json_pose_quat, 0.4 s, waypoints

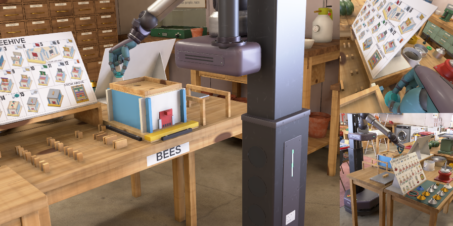R 595 67 205, -22 26 -94, 75 66 0, 5, tips 15 32 124, 16 60 125, 7 45 63, -10 42 56, -22 41 51. Base. Camera -789 969 501, 74 -62 -28, -65 -76 -5
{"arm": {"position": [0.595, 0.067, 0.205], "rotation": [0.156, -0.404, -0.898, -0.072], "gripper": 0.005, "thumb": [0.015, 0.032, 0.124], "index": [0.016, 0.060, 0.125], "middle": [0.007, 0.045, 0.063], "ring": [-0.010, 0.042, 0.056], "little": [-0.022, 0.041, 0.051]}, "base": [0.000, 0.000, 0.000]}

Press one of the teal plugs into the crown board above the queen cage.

{"arm": {"position": [0.474, 0.044, 0.205], "rotation": [0.158, -0.438, -0.882, -0.077], "gripper": 0.000, "thumb": [0.016, 0.045, 0.120], "index": [0.018, 0.048, 0.121], "middle": [0.007, 0.045, 0.062], "ring": [-0.010, 0.044, 0.055], "little": [-0.021, 0.041, 0.052]}}
